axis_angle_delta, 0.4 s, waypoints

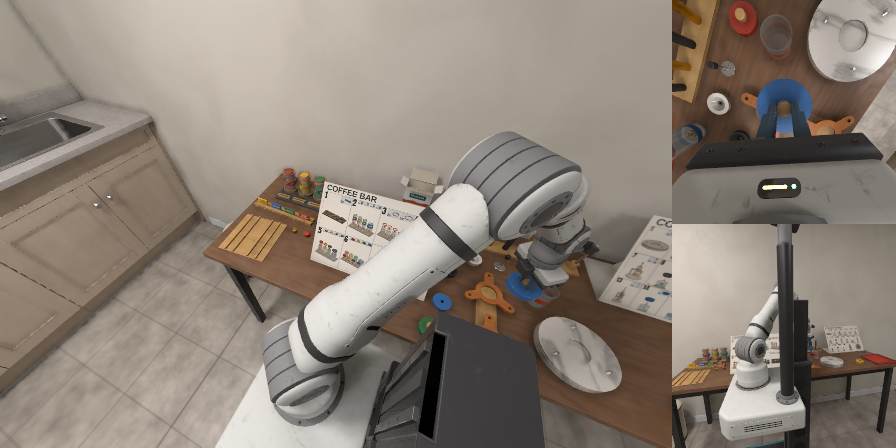R -393 -450 158, -22 -14 -97, -51 86 0, 20. Base. Head -66 47. Camera -44 77 757, 28 -62 -73, -91 -41 0

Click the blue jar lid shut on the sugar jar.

position: 1.0 -0.8 10.1; rotation: -0.21 0.14 0.97 0.5; gripper: 0.0
base: 0.0 0.0 0.0
head: 0.1 0.0
